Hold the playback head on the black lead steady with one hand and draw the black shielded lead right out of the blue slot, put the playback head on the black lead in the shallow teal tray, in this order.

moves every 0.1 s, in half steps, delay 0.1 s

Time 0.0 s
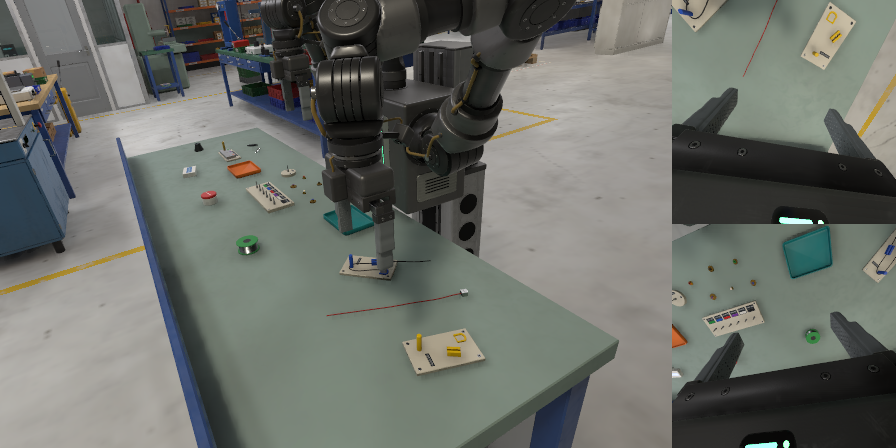C528 R474561495500600500543500410110e470491565 L506583378500600500543500410110e564506405

hold
B496500505
B485500518
L504498500 B470499537
B457498553
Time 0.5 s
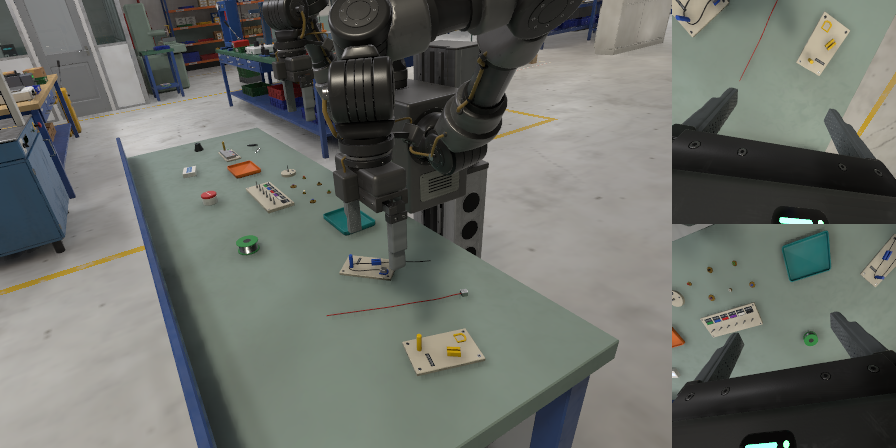C528 R477561495501600500545500411110e472491564 L512583379501600500545500411110e569506407

R514496503 L516496502 B448497564
B444497567
B446497565
B453497557
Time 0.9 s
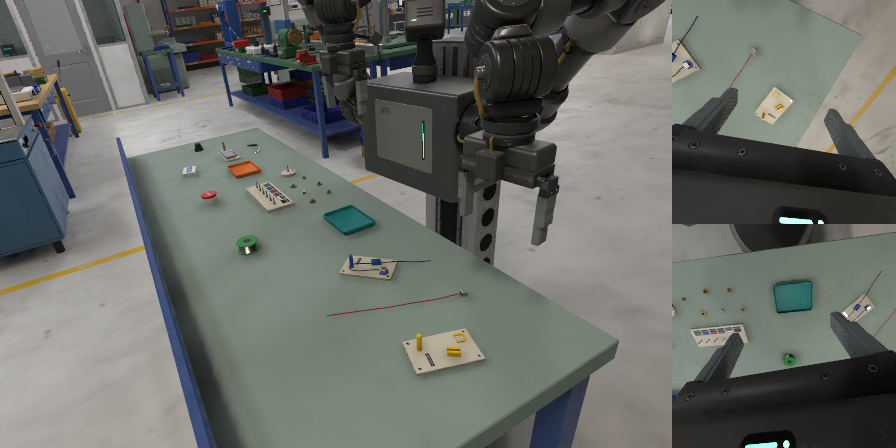C528 R509561495500600500563500422110e488491561 L567583388500600500563500422110e617506428

B463498544
B477499526
L493502499
L486502497
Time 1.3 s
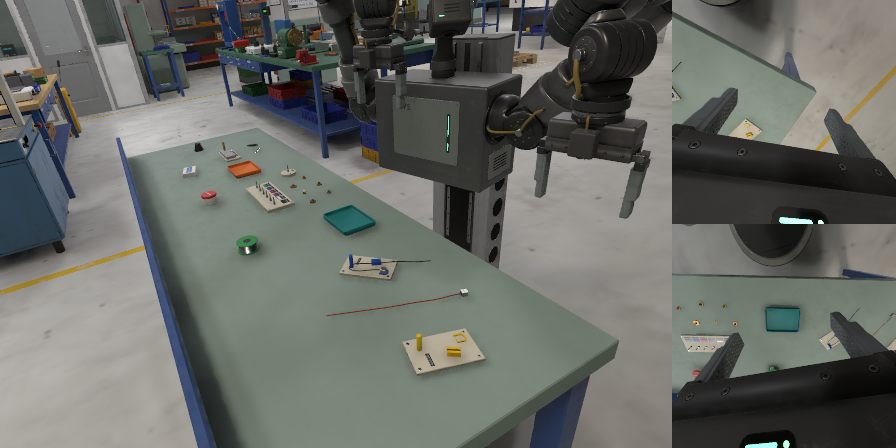C528 R523561497499600500569500428110e495491561 L590582396499600500569500428110e636506440

hold
R498500501
hold
L505498502
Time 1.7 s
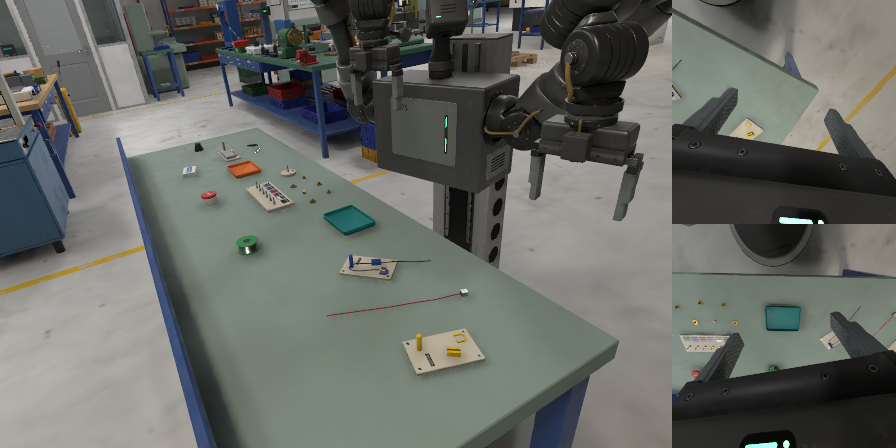C528 R521561496500600500569500428110e495491561 L587583396500600500569500428110e635506439

hold
hold
hold
hold
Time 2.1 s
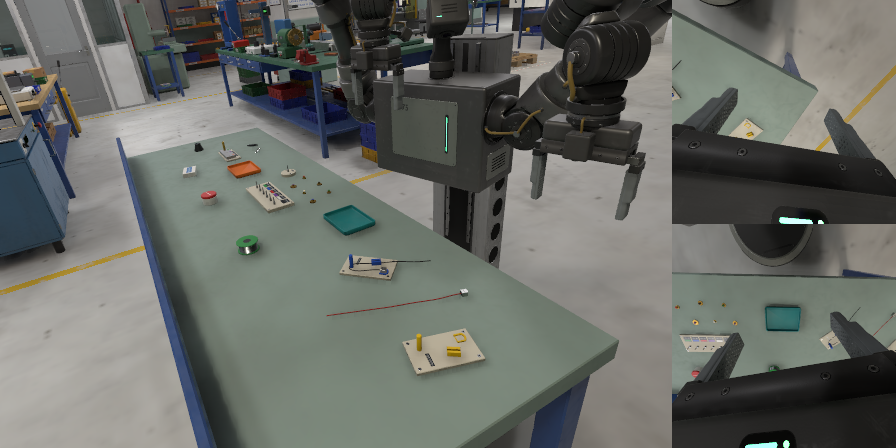C528 R521561496500600500569500428110e495491561 L588583395500600500569500428110e635506439

R500504494499504498460 L496502506499502503460
R496514480499508496460 L485506510499504503460
R492528458499516492460 L467514520499510507460
R491538439500524489460 L454520529499514509460e518522480
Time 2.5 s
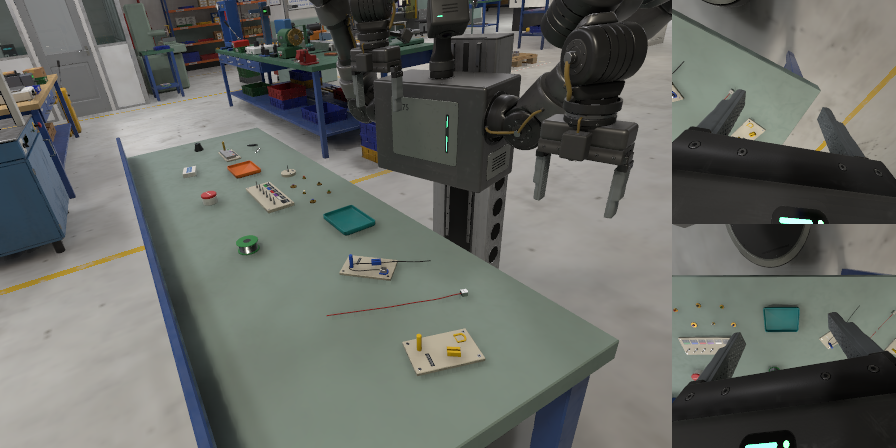C528 R520563493502600499566498424090e493492558 L585584398498600499567501426078e636507439

R488550421498532486460 L438528540497520514460e524536469
R489556408498536484460 L427532549498524516460
R486562402497540482460 L418536554497526520466
R484562401497540482500 L415534558497528520500
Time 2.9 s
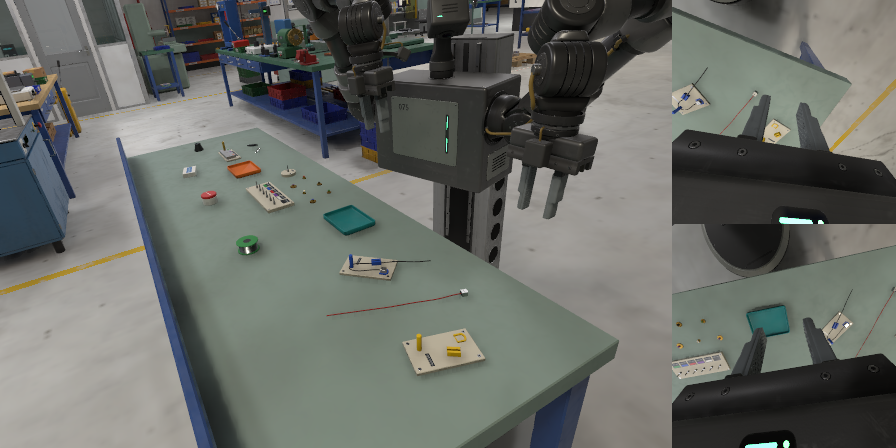C528 R519572479511599498549493413040e488499547 L574589405490599498557505418027e639511435

R483560403497540482500 L415534558496528521500
R485560403497538482500 L415534558495528519500
R486560402499538481500 L415536558493526520500
R485560403503538480500 L415536558493526520500
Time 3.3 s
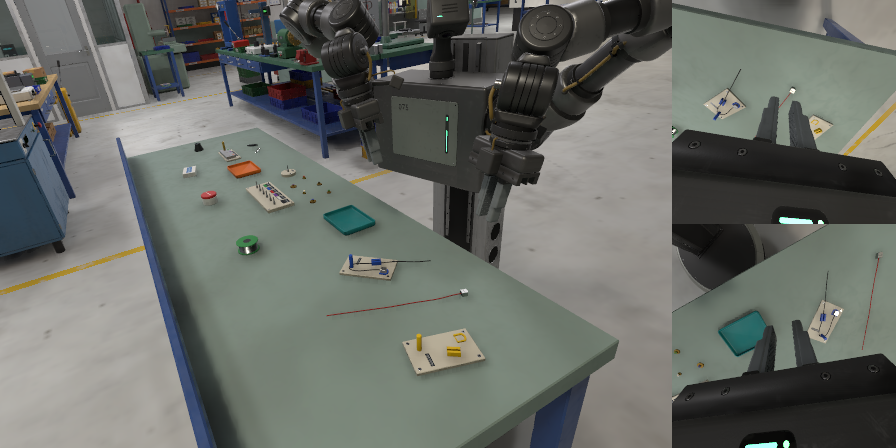C528 R515585458523597492521487403021e482514529 L556596417476597498539508408015e635515429

R485560403504538479500 L415536558491526521500
R485562403504538479500 L415534558491526521500
R487560404503538480500 L420536554491526521500
R487560408503538480500 L427538549491526521500
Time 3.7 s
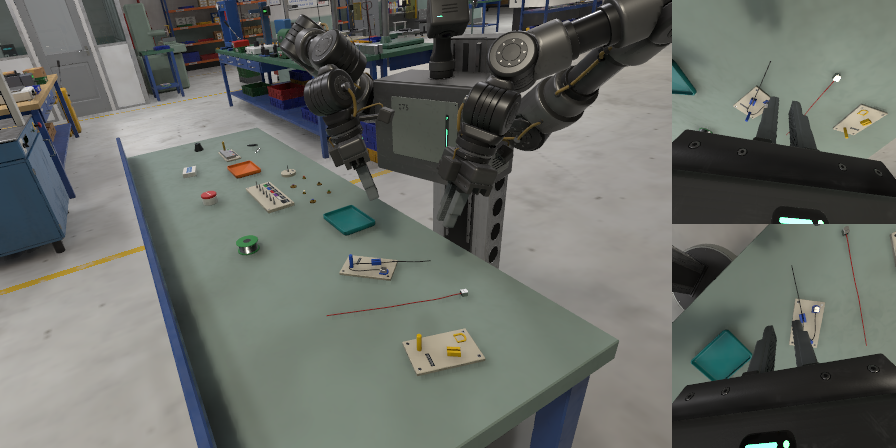C528 R512597440534593489495490401021e483529515 L541603428463593497522506403015e625516425

R492560421503536480500 L438546538492524518500
R498562436505532481500 L448552527493520516500e451540459
R506566457506528483500 L463558515492516512500e463556450
R515570472505524485500 L474558506494512511500
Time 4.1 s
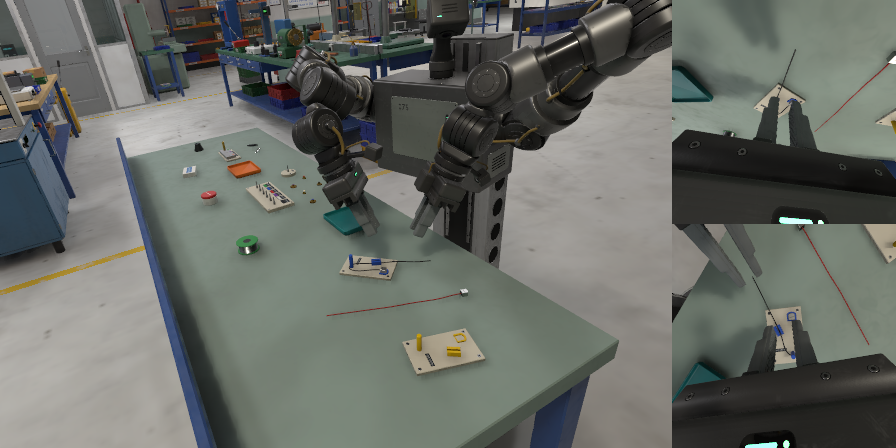C528 R512609427543589484473496404021e484544507 L530613433454589498508502400015e615522418

R516558485504520488500 L487546501495508509500
R510538494503514492500 L491528499496506506500
R504516499 L496512501
R503506501
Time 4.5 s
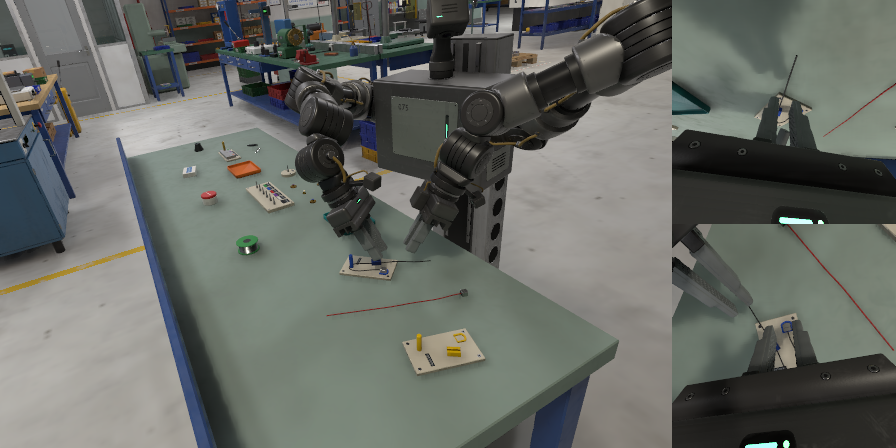C528 R514617425546587482463500407021e482552505 L528619433450587498503500400015e613528414

hold
L500500500
hold
R500504500 L498504501
R504516499 L496512500
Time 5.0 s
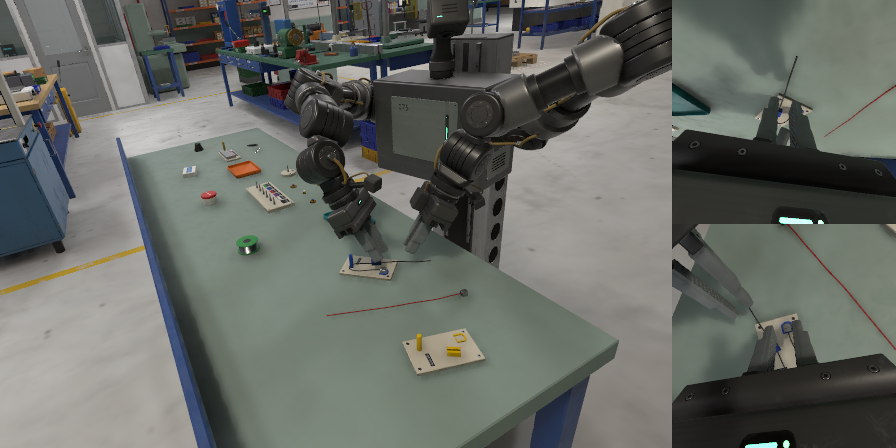C528 R514617425546587482463500407021e482552505 L528620433450587498503500400015e613528414

R506528498 L494522500
R507532495 L493528499
R507530495 L493528499
R506520498 L494522500
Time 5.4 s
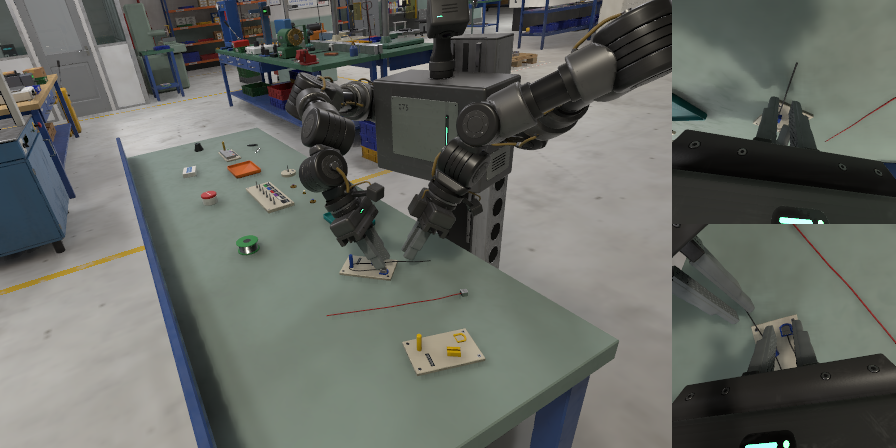C528 R515623424546587482463500407021e482555504 L527625433450587498503500400015e609531412

R504512499500500500487 L496516501
L498510501
L498506501
hold
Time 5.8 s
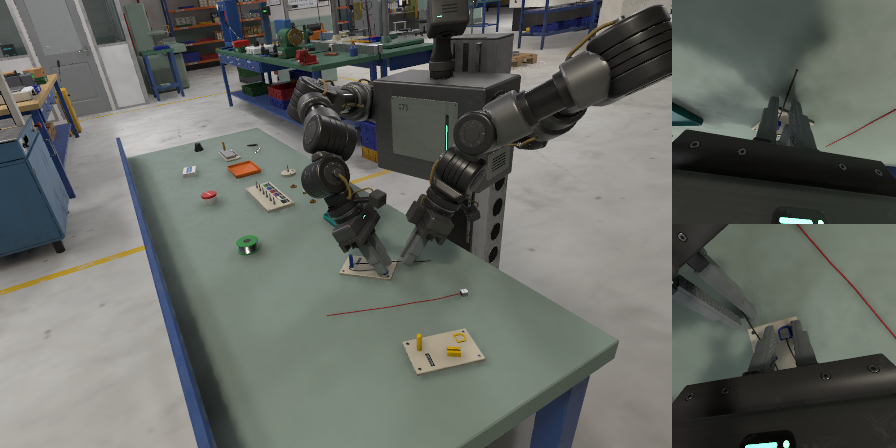C528 R516625424546587482463500407010e482556503 L526627433450587498503500400015e608532412

hold
hold
R501500502500500500497 L500498500500500500485
hold
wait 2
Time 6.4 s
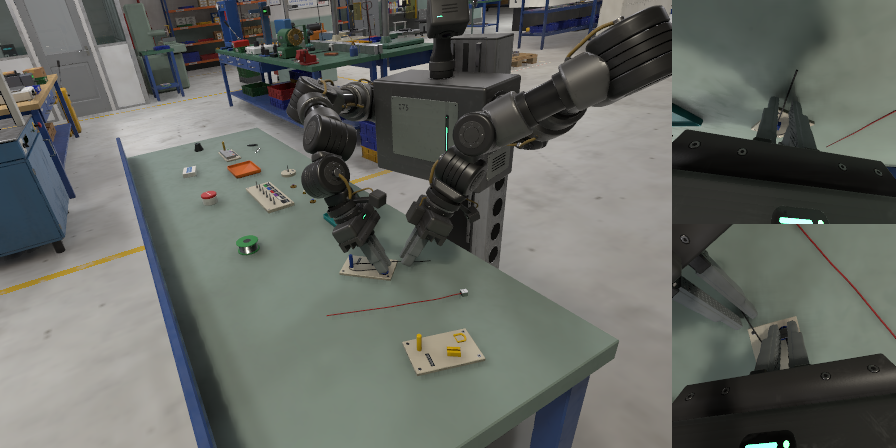C528 R516625424546587482463500407010e482556503 L526627433450587498503500400004e608532412

hold
hold
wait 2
L499492503
L497484503
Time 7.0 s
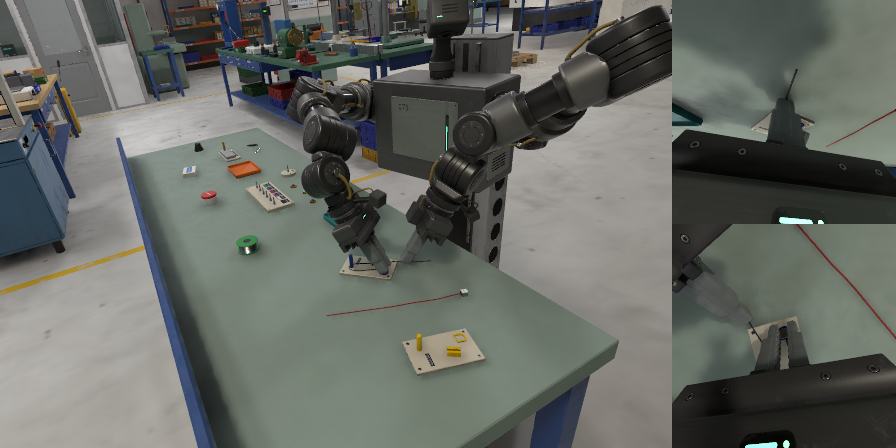C528 R516625424546587482463500407010e482556504 L526627433450587498503500400000e608532412

L493468503
L489458504
L486452508
L484456515e498474516
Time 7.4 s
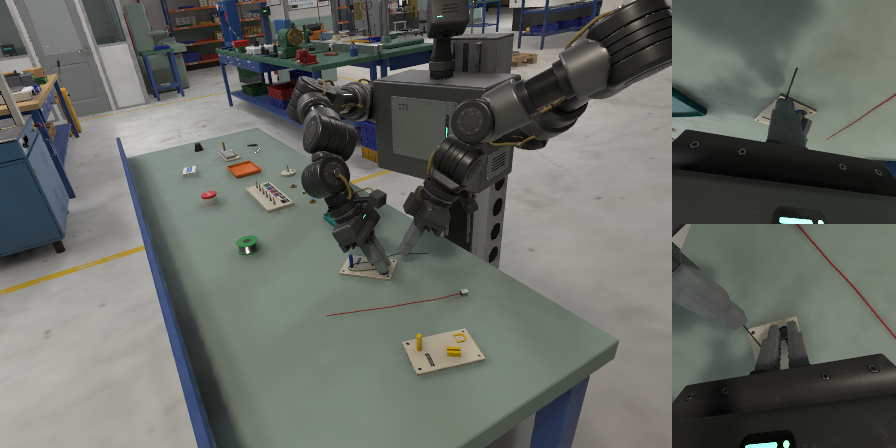C528 R516625424546587482463500407010e482556504 L525621434450587498503500400000e608528414

L481468529e483484511
L477482546e464492506
L474502560e443500503
L478522563e432514497
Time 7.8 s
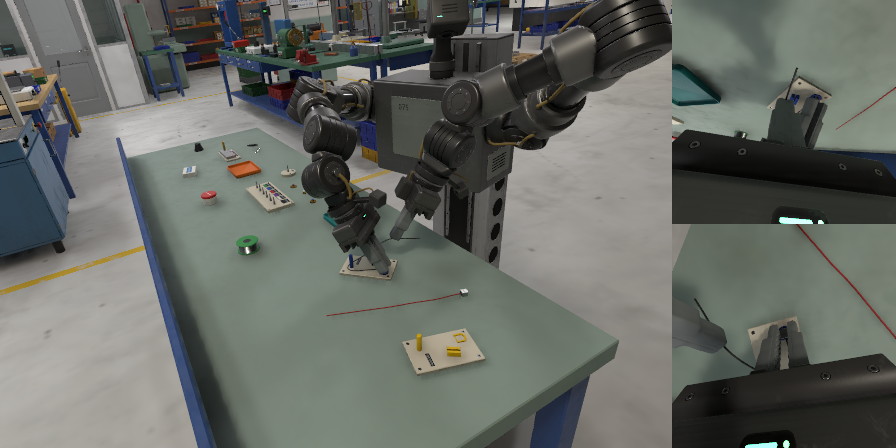C528 R516625424546587482463500407010e482556504 L521615440450587498503500400000e605525416

L486540551e435528489
L494550535e449538482
L500544517e467538481
L502530510500500500515e481532484
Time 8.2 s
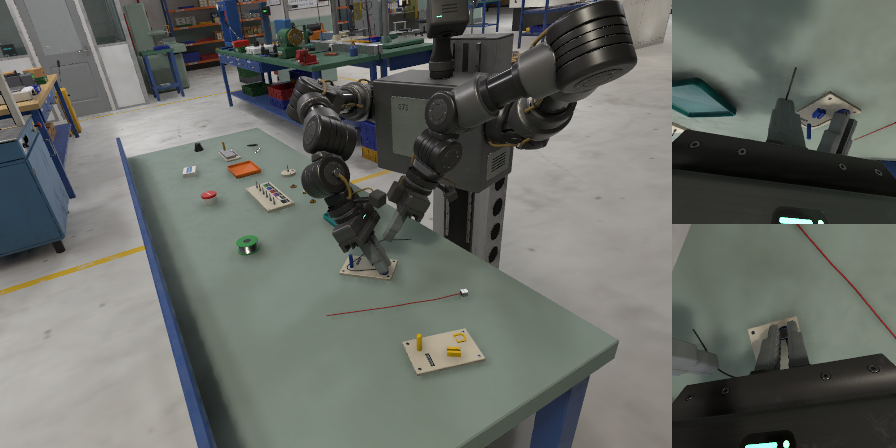C528 R516625424546587482463500407010e482556504 L518623449450587498504500400000e593529415

L502514506e492518490
Le498508494
hold
hold
